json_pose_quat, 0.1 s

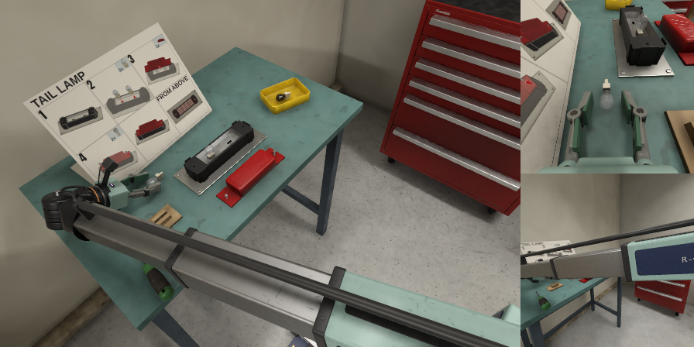R 933 59 20, 1 -88 -47, -100 -2 0, 44. Base. Camera 298 238 733, 46 -43 -78, -74 -67 -7
{"arm": {"position": [0.933, 0.059, 0.020], "rotation": [0.361, 0.611, -0.601, 0.367], "gripper": 0.044}, "base": [0.000, 0.000, 0.000]}

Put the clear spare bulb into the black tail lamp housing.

{"arm": {"position": [0.933, 0.059, 0.018], "gripper": 0.013}}
